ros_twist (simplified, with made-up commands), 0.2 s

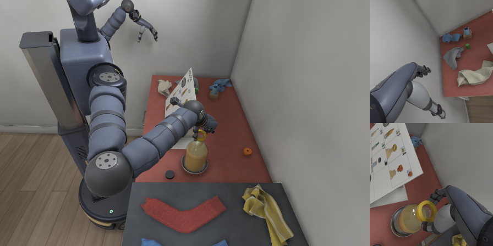R 384 -355 988, 0 0 -100, 93 38 0, 49, tips 15 12 125, 24 77 126, 7 76 125, -10 43 56, -22 42 51. L 406 455 1081, 0 0 -100, -100 0 0, 96, tips 15 12 123, 21 -106 124, 4 -106 125, -13 -107 122, -28 -104 102. Base. Camera 41 -807 1572, 36 63 -69, 90 -42 8

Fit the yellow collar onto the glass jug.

right_twist: {linear: {x: 0.005, y: -0.020, z: -0.011}, angular: {x: 0.00, y: 0.00, z: 0.00}}
right_gripper: {position: 0.035}
right_thumb: {thumb_x: 0.000, thumb_y: 0.000, thumb_z: 0.000}
right_index: {index_x: 0.000, index_y: 0.000, index_z: 0.000}
right_middle: {middle_x: 0.000, middle_y: 0.000, middle_z: 0.000}
right_ring: {ring_x: 0.000, ring_y: 0.000, ring_z: 0.000}
right_little: {little_x: 0.000, little_y: 0.000, little_z: 0.000}
left_twist: {linear: {x: 0.000, y: 0.000, z: 0.000}, angular: {x: 0.00, y: 0.00, z: 0.00}}
left_gripper: {position: 0.096}
left_thumb: {thumb_x: 0.000, thumb_y: 0.000, thumb_z: 0.000}
left_index: {index_x: 0.000, index_y: 0.000, index_z: 0.000}
left_middle: {middle_x: 0.000, middle_y: 0.000, middle_z: 0.000}
left_ring: {ring_x: 0.000, ring_y: 0.000, ring_z: 0.000}
left_little: {little_x: 0.000, little_y: 0.000, little_z: 0.000}
cmd_vel: {linear: {x: 0.000, y: 0.000}, angular: {z: 0.00}}
